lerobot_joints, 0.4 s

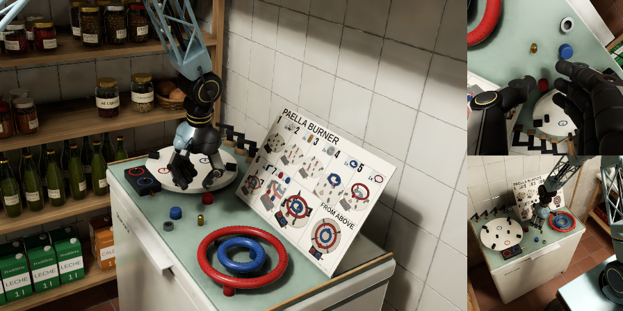R joints 10 39 12 116 -2 23 -126, 658 26 989, 6 12 -99, -60 80 6, 27, tips 0 -27 176, 30 24 178, 0 24 178, -30 25 178. Torso joints 652. Base. Camera 119 -906 1623, 51 73 -46, 83 -55 5
{"j1.pos": 10.4, "j2.pos": 38.5, "j3.pos": 12.0, "j4.pos": 116.1, "j5.pos": -1.9, "j6.pos": 22.5, "j7.pos": -126.0, "grip.pos": 18, "thumb_x.pos": 0.0, "thumb_y.pos": -26.5, "thumb_z.pos": 175.9, "index_x.pos": 30.3, "index_y.pos": 23.8, "index_z.pos": 177.7, "middle_x.pos": 0.0, "middle_y.pos": 24.2, "middle_z.pos": 177.9, "ring_x.pos": -30.3, "ring_y.pos": 24.5, "ring_z.pos": 177.8, "t1.pos": 651.5, "forward.pos": 0.0, "left.pos": 0.0, "turn_left.pos": 0.0}

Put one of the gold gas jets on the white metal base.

{"j1.pos": 6.2, "j2.pos": 37.4, "j3.pos": 7.1, "j4.pos": 114.9, "j5.pos": -6.8, "j6.pos": 27.1, "j7.pos": -123.4, "grip.pos": 18, "thumb_x.pos": 0.0, "thumb_y.pos": -26.6, "thumb_z.pos": 176.5, "index_x.pos": 30.3, "index_y.pos": 24.1, "index_z.pos": 177.8, "middle_x.pos": 0.0, "middle_y.pos": 24.5, "middle_z.pos": 178.0, "ring_x.pos": -30.3, "ring_y.pos": 25.4, "ring_z.pos": 178.0, "t1.pos": 651.4, "forward.pos": 0.0, "left.pos": 0.0, "turn_left.pos": 0.0}
